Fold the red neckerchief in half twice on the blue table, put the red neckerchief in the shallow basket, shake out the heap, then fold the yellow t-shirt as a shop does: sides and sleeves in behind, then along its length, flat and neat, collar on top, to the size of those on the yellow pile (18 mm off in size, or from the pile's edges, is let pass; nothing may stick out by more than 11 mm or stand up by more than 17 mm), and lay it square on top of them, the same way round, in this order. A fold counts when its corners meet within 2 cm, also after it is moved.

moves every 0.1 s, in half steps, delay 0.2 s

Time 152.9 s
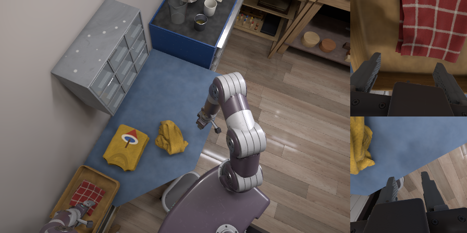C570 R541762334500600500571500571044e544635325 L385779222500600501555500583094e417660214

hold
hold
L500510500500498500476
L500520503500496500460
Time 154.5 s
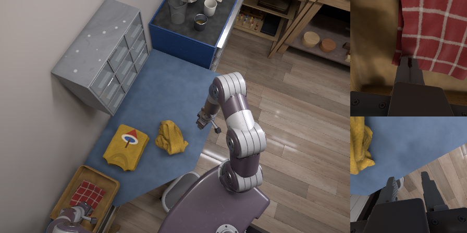C570 R541762334500600500571500571044e544635325 L384795223500600500550500586005e416677215

L501504496500500500497
hold
L500500494500500500507
hold
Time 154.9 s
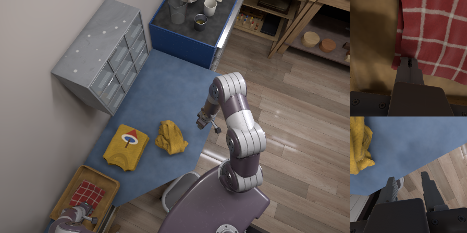C570 R541762334500600500571500571044e544635325 L383797222500600500550500586000e416679215

L500500497
hold
hold
hold
hold
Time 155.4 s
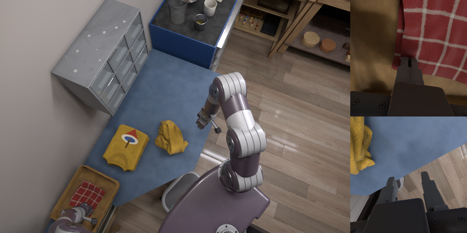C570 R541762334500600500571500571044e544635325 L383797222500600500550500586004e416679214

L501494499
L501488499
L501482499
L501476499500500500508
L503470500
L506466500500502500519
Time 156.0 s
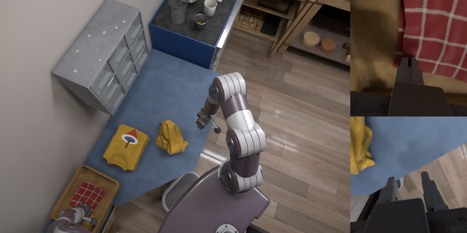C570 R541762334500600500571500571044e544635325 L383794222500600500550500586004e416675214

L508460500500504500500
L514456500500504500525
L517452500500506500500
L517450500500506500523
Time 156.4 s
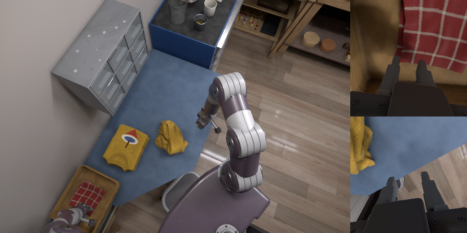C570 R541762334500600500571500571044e544635325 L385785222500600500552500585056e417666214

L517452500500506500500
L516456499499506499515
L514464497499506499500
L513472499
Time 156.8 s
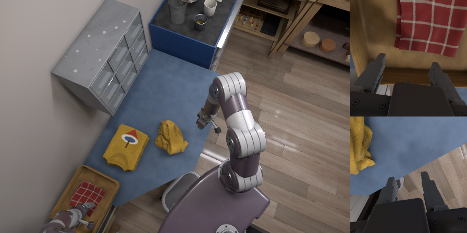C570 R541762334500600500571500571044e544635325 L388775222500600500556500583094e419656215

L507484499
hold
L501498499
hold
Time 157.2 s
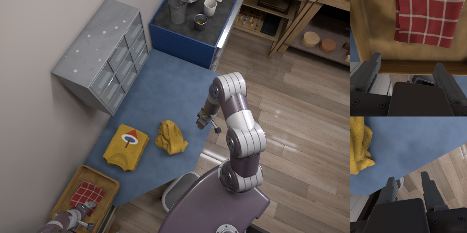C570 R541762334500600500571500571044e544635325 L390772222500600500557500582094e420652215

R500500497500500500503 L503496500500502500497
R496506493500498500500 L516490504
R489512486500496500504 L531484508500504500496
R483516480500496500500 L541478513
R479518479500494500503 L550474515500506500495
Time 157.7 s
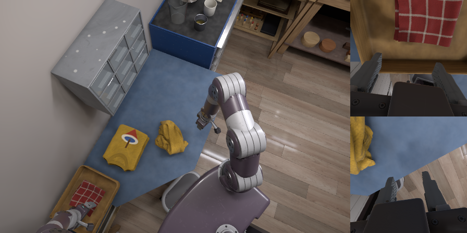C570 R539763333500600500570500572049e543637324 L393770223500600499559500581087e421649216

R474522475500494500500 L554470517501506499500
R473524473501494501504 L559468520501506499494
R473524470500494503500 L562466520500508500500
R472526469499492501503 L565466520500508500495
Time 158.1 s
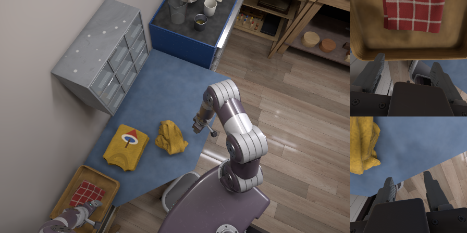C570 R534767328501600500567499574056e538642318 L402765226500600500562500579076e426641219

R470528470500492500500 L564466521501508499500
R472526472501492501503 L562466520501506499495
R473524473500494503500 L561468518499506499500
R476522473499494501503 L558470518499506499496
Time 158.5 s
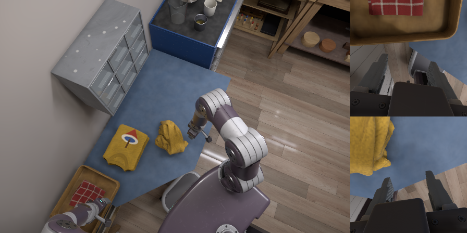C570 R528773322501600500563499578062e533648313 L416758231499600500566500575066e434632224

R477520475500494500500 L551472517501506499500
R479518479500494500500 L545476514501506499500
R484514482 L537480511
R489510486500498503500 L528484508500502500500
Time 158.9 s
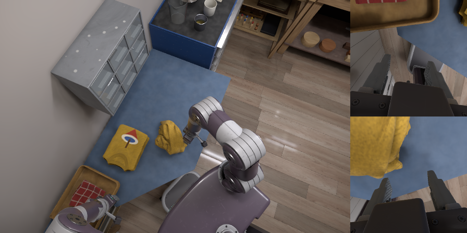C570 R522778317500600500559500581065e528652309 L428752235500600500570500572062e441626228

R494506492501498501500 L516492504500502500500
hold
R501498499 L501498499
hold
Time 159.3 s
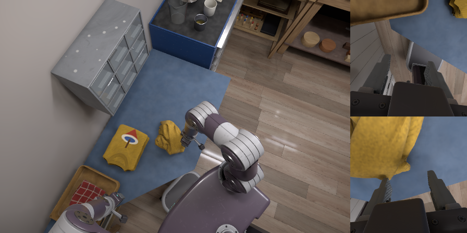C570 R520781315500600500558500582065e527654307 L432749236499600500571500571062e444624229

R501500499499500501497
R500512497
R496524496500500500496
R493532496
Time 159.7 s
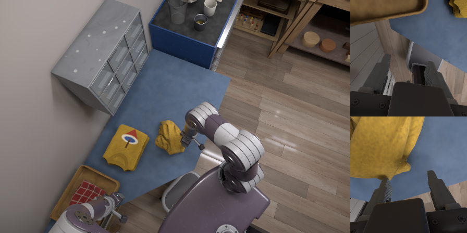C570 R520781315500600500558500582062e526655309 L432749236500600500571500571062e444624229

R494534494
R496534496
R497532497
R500530497
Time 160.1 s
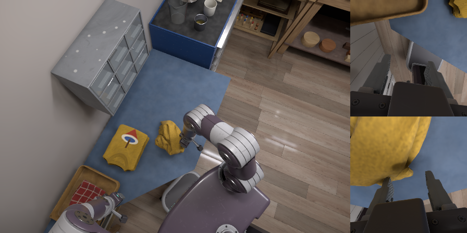C570 R518789314500600500558500582058e525663308 L432749236500600500571500571062e444624229

R501528499500500500497
R501526499
R501524499
R500518500
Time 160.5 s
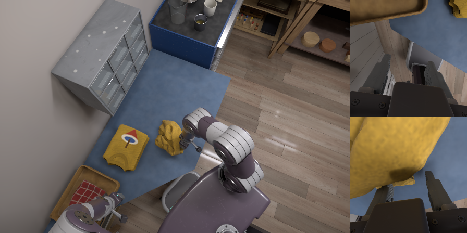C570 R518796314500600500558500582055e524669308 L432749236500600500571500571062e444624229

R501514499
hold
hold
R503514500500500497491
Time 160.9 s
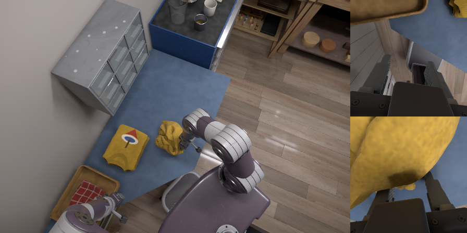C570 R518797314499600500558501582055e524671309 L432749236500600500571500571062e444624229

hold
hold
R504512504
R504512504501500496488
